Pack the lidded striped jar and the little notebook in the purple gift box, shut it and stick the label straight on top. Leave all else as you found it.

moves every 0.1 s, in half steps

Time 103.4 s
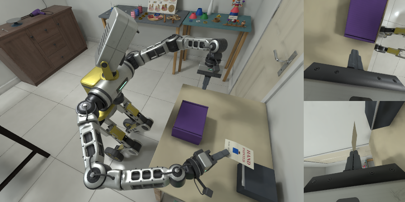C549 R569632305593500537500600500000e446635282 L567627385490597476408500539000e533598453

R428484614
R428482614
R429482616
R431490615e485460497
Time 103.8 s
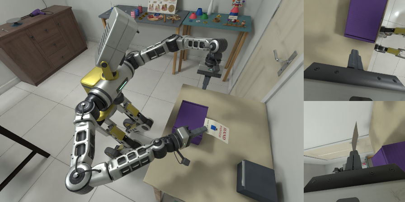C549 R553628329593500537500600500000e437625279 L567627385490597476408500539000e533598453

R434500612 L500500498
R443518598 L491506475
R454532581 L480514443
R469546554 L470522410
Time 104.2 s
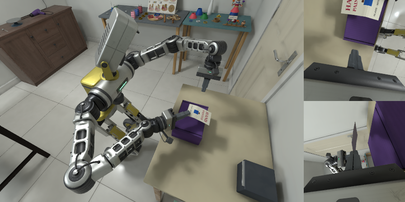C549 R541631350593500537500600500000e438624279 L565629379490597476408500539000e532598449

R482550529 L463522387
R490546510 L467526384
R493538504 L476530391
R495526503500500500500 L487530419
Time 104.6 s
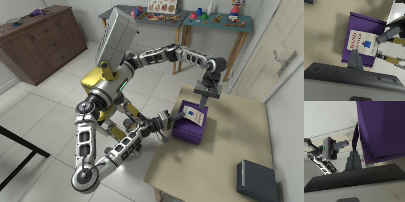C549 R538641354593500538500600500000e440631280 L558635355490597476408500539000e529601428

R496518501 L493530450
L501520477
hold
R500500500
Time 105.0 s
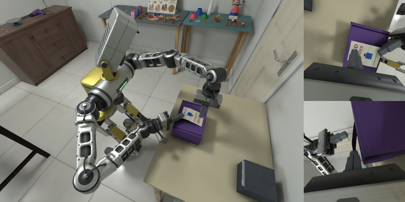C549 R537643354593500538500600500000e439633280 L558639348490597476408500539000e527603421

hold
hold
hold
L496520499
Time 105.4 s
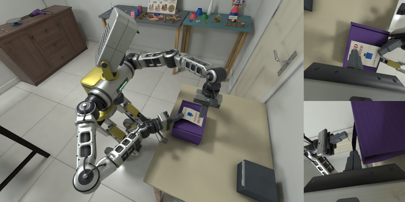C549 R537643354593500538500600500000e439633280 L558639348490597476408500539000e527603421

L495538497
L498542498
L498532500
L498526500
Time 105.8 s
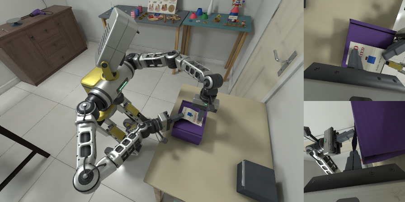C549 R537643354593500538500600500000e439633280 L557647348490597476408500539000e529606424

R502498500500500500513 L500524500
R500492500 L502518500
R498486498 L500518500
R486488493
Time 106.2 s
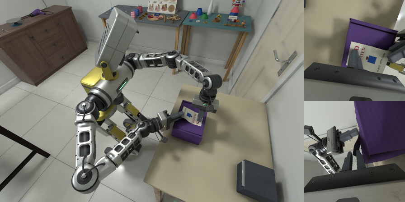C549 R537641354593500538500600500013e439632280 L557648348491596475408501539000e530607425

R473494481500504500537
R474492463500512500500
R483492440500526502500e461484492
R498490415500540502500e472478494
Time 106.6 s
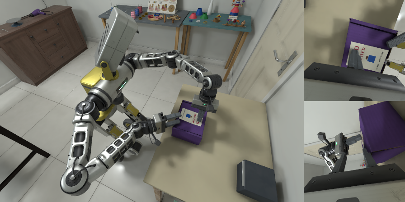C549 R532639347596500529500600500050e432630278 L557648348491596475408501539000e530607425

R511478408500546500500
R514480423500540500500
R511486446500528502500
R506492472500516500500
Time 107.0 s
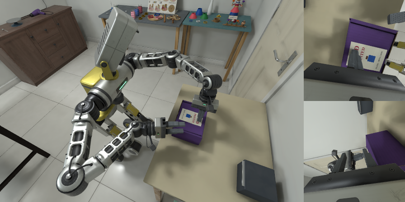C549 R534634330600500500500600500050e430627278 L557648348491596475408501539000e530607425

R504498489500506500500
R502502500
hold
L502512500
